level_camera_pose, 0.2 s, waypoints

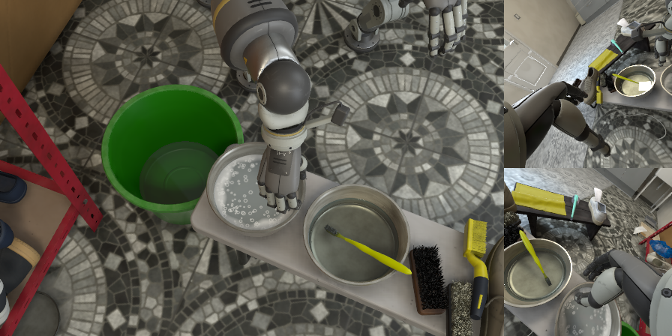R 61 880 379, 25 96 14, -28 21 -94, 32, tips 13 17 104, 18 62 105, 3 62 105, -10 62 102, -23 64 92. L 240 718 571, 0 100 0, -40 0 92, 81, tips 13 10 103, 18 -89 104, 3 -89 105, -11 -90 102, -24 -88 86. Camera 1052, -1 90 43, 100 1 0
R515720345525596514472521406032t500500500i500500500m500500500r500500500l500500500 L560679393500600500460500592081t500500500i500500500m500500500r500500500l500500500

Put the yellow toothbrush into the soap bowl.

R525725338529595514463525411032t500499500m500501500
